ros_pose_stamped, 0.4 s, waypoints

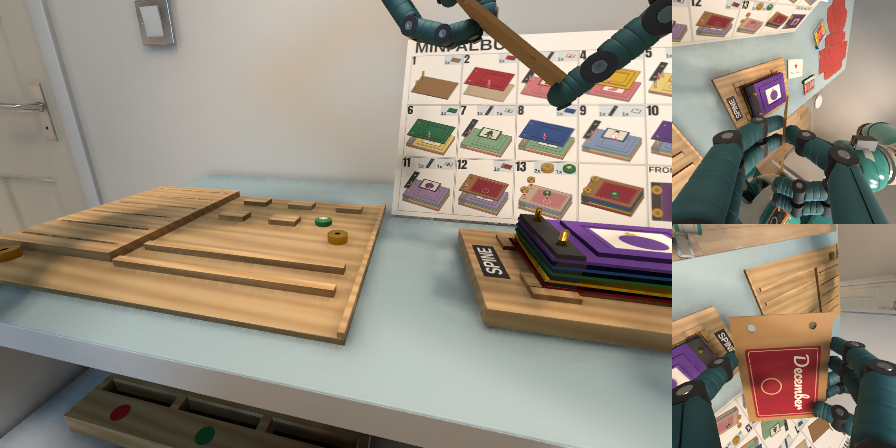R 462 65 1071, 2 65 -76, 2 76 65, 96, tips 0 -57 146, 12 56 147, -12 56 147. L 533 102 1096, -2 -75 -66, -2 -66 75, 0, tips 0 9 145, 12 -8 147, -12 -8 147. Base. Head 30 21. Camera 185 46 1020, 81 47 -36, 50 -87 0
right_pose: {position: {x: 0.4619, y: 0.0646, z: 1.0707}, orientation: {x: 0.015, y: 0.939, z: 0.344, w: 0.008}}
right_gripper: {position: 0.0958}
right_thumb: {thumb_x: 0.0000, thumb_y: -0.0570, thumb_z: 0.1459}
right_index: {index_x: 0.0115, index_y: 0.0559, index_z: 0.1471}
right_middle: {middle_x: -0.0115, middle_y: 0.0557, middle_z: 0.1470}
left_pose: {position: {x: 0.5326, y: 0.1019, z: 1.0963}, orientation: {x: 0.911, y: -0.015, z: -0.005, w: 0.412}}
left_gripper: {position: 0.0000}
left_thumb: {thumb_x: 0.0000, thumb_y: 0.0091, thumb_z: 0.1450}
left_index: {index_x: 0.0115, index_y: -0.0076, index_z: 0.1466}
left_middle: {middle_x: -0.0115, middle_y: -0.0076, middle_z: 0.1469}
base: {forward: 0.0000, left: 0.0000, turn_left: 0.000}
head: {pan: 0.523, tilt: 0.365}

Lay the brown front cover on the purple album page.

right_pose: {position: {x: 0.4619, y: 0.0646, z: 1.0709}, orientation: {x: 0.015, y: 0.939, z: 0.344, w: 0.008}}
right_gripper: {position: 0.0811}
right_thumb: {thumb_x: 0.0000, thumb_y: -0.0498, thumb_z: 0.1464}
right_index: {index_x: 0.0115, index_y: 0.0508, index_z: 0.1476}
right_middle: {middle_x: -0.0115, middle_y: 0.0504, middle_z: 0.1474}
left_gripper: {position: 0.0203}
left_thumb: {thumb_x: 0.0000, thumb_y: 0.0212, thumb_z: 0.1451}
left_index: {index_x: 0.0115, index_y: -0.0204, index_z: 0.1465}
left_middle: {middle_x: -0.0115, middle_y: -0.0209, middle_z: 0.1468}
base: {forward: 0.0000, left: 0.0002, turn_left: 0.000}
head: {pan: 0.524, tilt: 0.364}
